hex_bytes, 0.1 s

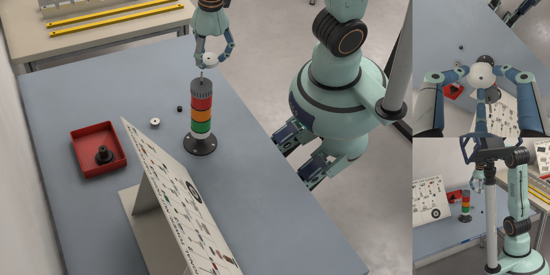R 23 683 904, 0 100 0, 54 0 -84, 48, tips 0 -33 146, 27 16 146, -28 16 146. Base. Camera 1712, 2 74 67, 100 -2 0

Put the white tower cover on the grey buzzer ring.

76989774E800800800C3D800800800800800800800800800800800800
